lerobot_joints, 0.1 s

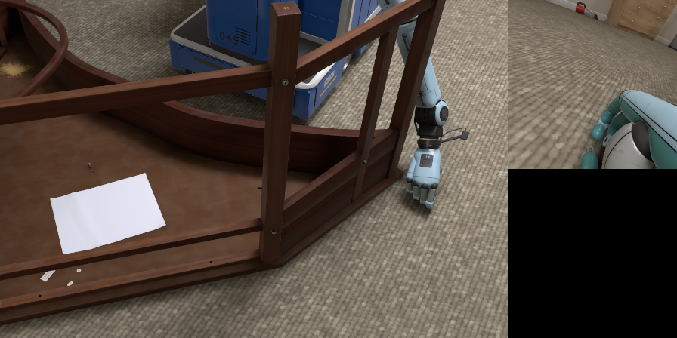R joints -85 111 16 24 96 -34 -25, 426 733 0, 0 25 -97, 99 15 4, 11, tips 21 35 128, 21 76 130, 8 52 88, -11 48 79, -25 46 71. Camera 1666 823 1287, -60 -34 -72, -51 86 2
{"j1.pos": -84.7, "j2.pos": 111.1, "j3.pos": 16.0, "j4.pos": 24.0, "j5.pos": 96.3, "j6.pos": -34.4, "j7.pos": -24.9, "grip.pos": 10, "thumb_x.pos": 20.8, "thumb_y.pos": 35.0, "thumb_z.pos": 128.0, "index_x.pos": 20.8, "index_y.pos": 76.1, "index_z.pos": 130.2, "middle_x.pos": 7.8, "middle_y.pos": 51.6, "middle_z.pos": 88.1, "ring_x.pos": -11.4, "ring_y.pos": 47.9, "ring_z.pos": 78.5, "little_x.pos": -25.1, "little_y.pos": 46.1, "little_z.pos": 70.9}

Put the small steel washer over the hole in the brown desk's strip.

{"j1.pos": -84.7, "j2.pos": 111.7, "j3.pos": 15.5, "j4.pos": 23.7, "j5.pos": 96.5, "j6.pos": -34.5, "j7.pos": -25.1, "grip.pos": 9, "thumb_x.pos": 20.9, "thumb_y.pos": 35.3, "thumb_z.pos": 128.4, "index_x.pos": 21.0, "index_y.pos": 75.6, "index_z.pos": 130.0, "middle_x.pos": 7.8, "middle_y.pos": 51.6, "middle_z.pos": 88.3, "ring_x.pos": -11.4, "ring_y.pos": 48.0, "ring_z.pos": 78.5, "little_x.pos": -24.9, "little_y.pos": 46.0, "little_z.pos": 71.0}
